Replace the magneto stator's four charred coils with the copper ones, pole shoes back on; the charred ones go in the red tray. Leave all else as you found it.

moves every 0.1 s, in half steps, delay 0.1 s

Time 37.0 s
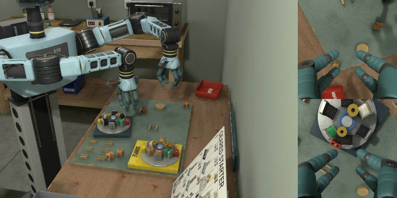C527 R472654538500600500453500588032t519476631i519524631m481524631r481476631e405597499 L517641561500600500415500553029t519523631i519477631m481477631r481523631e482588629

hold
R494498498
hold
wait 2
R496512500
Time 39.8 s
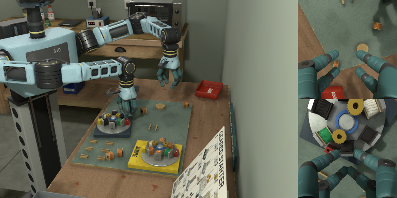C527 R471665538500600500452500588019t519483630i519518631m481505630r481496631e405602498 L518641561500600500415500553029t519523631i519477631m481477631r481523631e482588629

R496496500t500529484m500461465
R496488500
R496480500
R496472500
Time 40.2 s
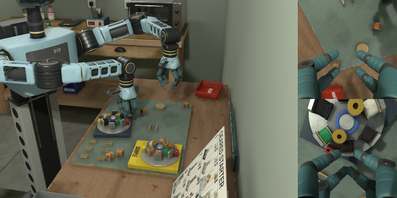C527 R471664538500600500452500588018t519483630i519518631m481505630r481496631e405602498 L518641561500600500415500553029t519523631i519477631m481477631r481523631e482588629

R496466500 L496496500
R496452498
R497436490 L494498498
R499440456 L479502491500506500500
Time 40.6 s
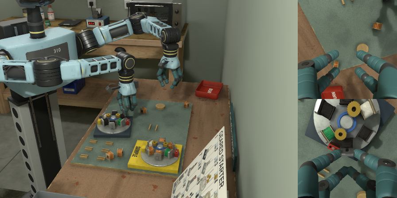C527 R471658538500600500452500588018t519483630i519518631m481505630r481496631e405599498 L518640561500600500415500553029t519523631i519477631m481477631r481523631e482588630

R500456414 L461510481500512500500
R502480376 L430516465500520500500
R503492356 L405524450500528500500
R502498348 L382528442500534500500e505492480
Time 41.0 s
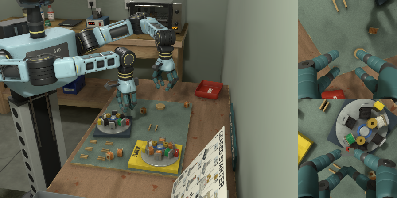C527 R472651523500600500452500588018t519483630i519518631m481505630r481496631e402596492 L510642558500600500420500559029t519523631i519477631m481477631r481523631e483588629

R502500350 L370532436500540500500e508488463
R501500360 L363534433500542500500e509482451
R502500376 L361534431498542500500
R500498402 L367534435498538502500
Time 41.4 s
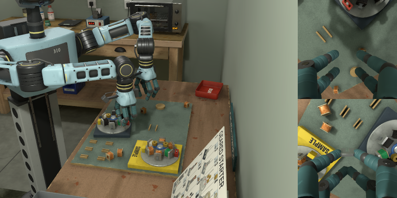C527 R473651498500600501452499588018t519483630i519518631m481505630r481496631e398596483 L489648547501600501435500576029t519523631i519477631m481477631r481523631e484587624

R499498430 L382532442498534502500
R498498462 L413532458498526502500
L444532474498518502500
L471524490
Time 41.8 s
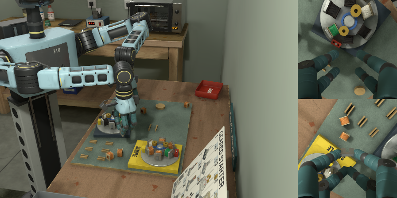C527 R473651487500600501452499588018t519483630i519518631m481505630r481496631e396597481 L471654538501600500451500587029t519523631i519477631m481477631r481523631e485585612

hold
L496504500
hold
hold
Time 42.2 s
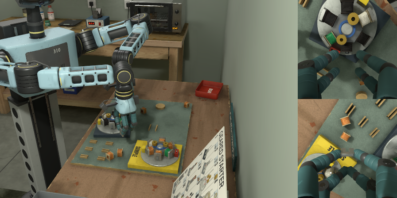C527 R473651487500600500452500588018t519483630i519518631m481505630r481496631e396597481 L469656537500600499453500588029t519523631i519477631m481477631r481523631e485586610

hold
hold
L496516500502500500500
L496532500e501502484
L498542500e503508484
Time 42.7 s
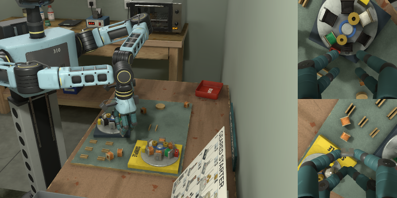C527 R473651487500600500452500588018t519483630i519518631m481505630r481496631e396597481 L469658537500600500453500588029t519523631i519477631m481477631r481523631e486586610

L498540500t500495500i500505500m500505500r500495500
L498528500
Lt500495500i500505500m500505500r500495500
Lt500495500i500505500m500505500r500495500
